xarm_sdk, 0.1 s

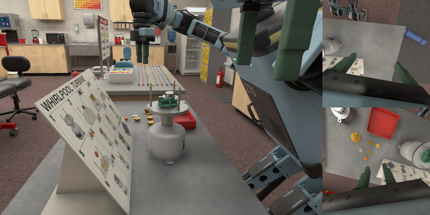R 515 -163 285, 0 0 -100, -63 78 0, 35. L 295 418 348, 0 0 -100, 0 100 0, 110. Base. Camera 408 682 375, 3 -95 -32, -100 -4 1
right.set_servo_cartesian([515.1, -163.2, 284.8, 180.0, 0.4, -140.9])
right.set_gripper_position(271)
left.set_servo_cartesian([294.7, 417.5, 348.5, 180.0, 0.0, -179.9])
left.set_gripper_position(850)
base.move(0.0, 0.0, 0.0)

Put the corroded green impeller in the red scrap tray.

right.set_servo_cartesian([488.0, -108.9, 283.8, 179.6, 0.0, -140.9])
left.set_servo_cartesian([294.7, 417.5, 347.9, 180.0, 0.0, -179.9])
base.move(-0.1, 0.0, 0.0)
